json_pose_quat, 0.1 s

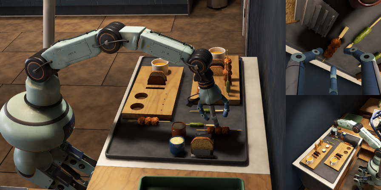R 688 -144 875, 23 1 -97, -6 100 0, 62, tips 0 -39 147, 34 20 146, -34 20 147. Base. Camera 717 -1623 1837, -18 85 -50, 98 16 -7
{"arm": {"position": [0.688, -0.144, 0.875], "rotation": [0.115, -0.031, 0.993, 0.003], "gripper": 0.062, "thumb": [0.000, -0.039, 0.147], "index": [0.034, 0.020, 0.146], "middle": [-0.034, 0.020, 0.147]}, "base": [0.000, 0.000, 0.000]}

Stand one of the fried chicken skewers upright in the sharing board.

{"arm": {"position": [0.687, -0.144, 0.868], "gripper": 0.063, "thumb": [0.000, -0.038, 0.147], "index": [0.034, 0.019, 0.147]}}
